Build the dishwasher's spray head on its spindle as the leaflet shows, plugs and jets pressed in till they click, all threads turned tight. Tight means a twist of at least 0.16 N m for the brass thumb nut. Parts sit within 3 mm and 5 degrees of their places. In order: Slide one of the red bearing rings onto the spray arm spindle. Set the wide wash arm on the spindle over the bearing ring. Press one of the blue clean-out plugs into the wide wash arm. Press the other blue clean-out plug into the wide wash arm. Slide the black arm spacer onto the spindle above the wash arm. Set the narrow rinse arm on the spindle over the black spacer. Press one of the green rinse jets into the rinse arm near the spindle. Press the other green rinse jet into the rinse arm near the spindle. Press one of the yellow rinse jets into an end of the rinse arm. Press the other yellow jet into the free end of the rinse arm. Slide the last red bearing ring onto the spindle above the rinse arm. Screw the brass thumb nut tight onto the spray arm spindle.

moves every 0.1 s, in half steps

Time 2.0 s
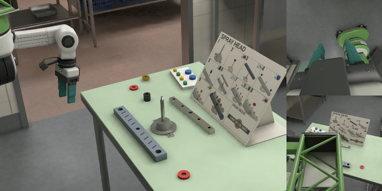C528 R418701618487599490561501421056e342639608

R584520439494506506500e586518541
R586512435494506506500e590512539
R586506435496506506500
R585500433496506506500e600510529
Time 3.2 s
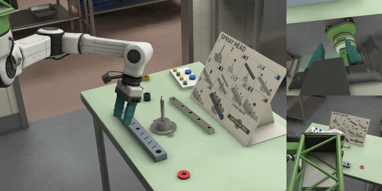C528 R472700575470594483551500414056e410642617

R585494433496504506500
R583498431496506506500
R583502433496506506500e602504451
R585506433496506504500e600500445
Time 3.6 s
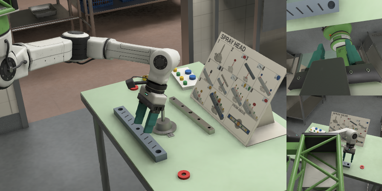C528 R487700562465592482548500412056e433643608

R584510435496506504500e596504437
R582518435496504506500e593506429
R582526437496504506500
R578538441498506506500
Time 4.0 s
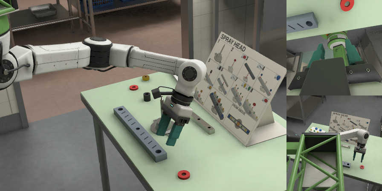C528 R507704547459589480544500410056e453644593

R572550445498506504500
R558568458
R540582474500500500500
R520578488
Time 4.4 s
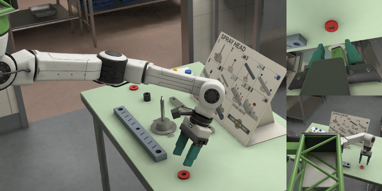C528 R518719538457588480542500409056e465650575

R504562498
R500536504e500510494
hold
hold
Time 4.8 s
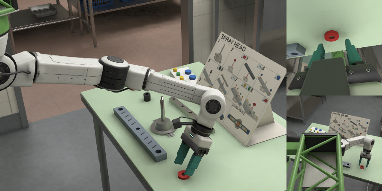C528 R518725538457588480542500409056e466653572

hold
R496514502
R492528504
R494532504
